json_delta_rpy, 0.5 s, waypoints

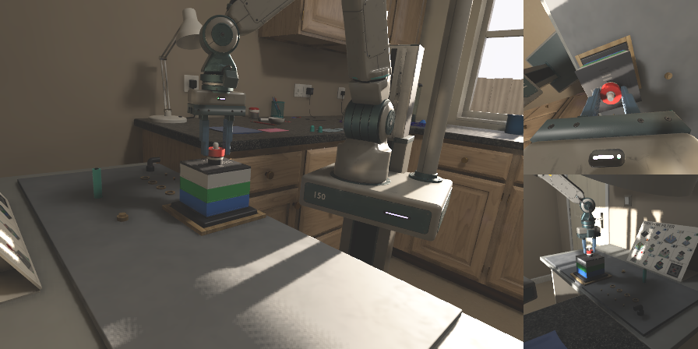R 442 -202 158, 0 1 -100, 88 -47 0, 37. Camera 965 258 295, -81 -53 -26, -56 83 7

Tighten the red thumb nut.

{"arm": {"position": {"x": 0.7, "y": 0.5, "z": 0.6}, "rotation": {"roll": 0.0, "pitch": 0.3, "yaw": -60.4}, "grip": 0.28}}
